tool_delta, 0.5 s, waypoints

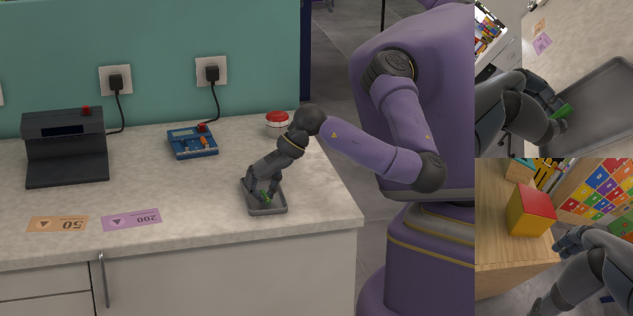R 199 652 2204, 0 100 0, -82 0 57, 83, tips 17 -11 104, 26 92 107, 7 92 107. L 35 885 1541, 0 100 0, 96 0 29, 8, tips 17 -29 105, 26 -53 106, 7 -53 106. Camera 915, -1 46 89, 100 3 0

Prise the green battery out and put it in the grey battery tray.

R500500500 L499500513500500500492t503479491i500514494m500507498
